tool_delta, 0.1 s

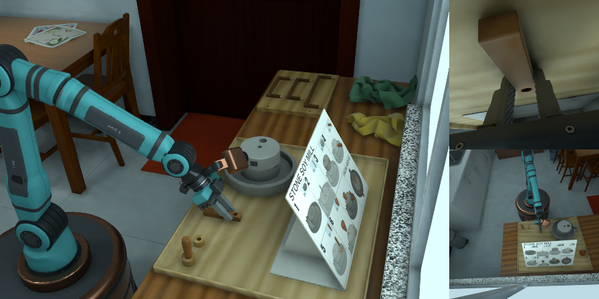R -50 956 1088, 59 78 -19, 30 0 95, 23. Camera 1759, -4 56 83, 100 7 0

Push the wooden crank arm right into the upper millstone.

R498500498500500500477
